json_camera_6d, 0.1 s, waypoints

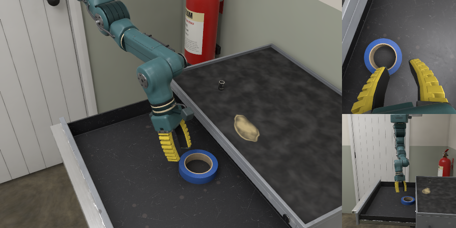R 25 105 1015, 30 87 39, -49 49 -72, 45. Base. Camera 812, 0 -77 -64
{"arm": {"position": [0.025, 0.105, 1.015], "rotation": [0.820, -0.028, -0.571, -0.488, 0.488, -0.724], "gripper": 0.045}, "base": [0.000, 0.000, 0.000]}

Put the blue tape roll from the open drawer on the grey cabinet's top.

{"arm": {"position": [0.035, 0.130, 1.026], "rotation": [0.735, -0.023, -0.678, -0.581, 0.494, -0.647], "gripper": 0.044}, "base": [0.000, 0.000, 0.000]}
